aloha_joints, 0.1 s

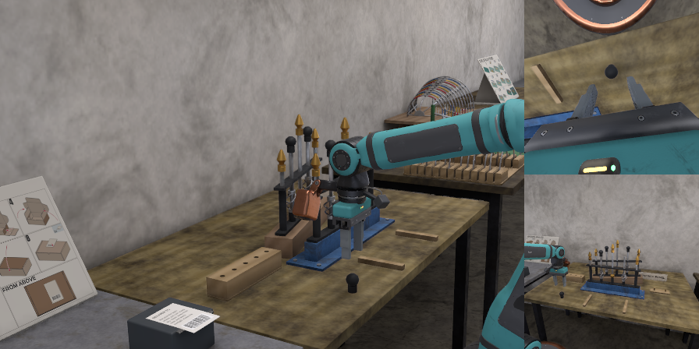R joints -3 -26 132 0 74 -7, 383 13 867, 0 0 -100, -17 98 0, 54. Base. Camera -493 1232 1410, 67 -70 -23, -73 -68 -3
[-0.044, -0.452, 2.295, -0.004, 1.295, -0.130, 0.49, 0.000, 0.000, 0.000]

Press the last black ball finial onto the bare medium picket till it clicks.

[-0.045, -0.444, 2.341, 0.000, 1.239, -0.129, 0.49, 0.000, 0.000, 0.000]
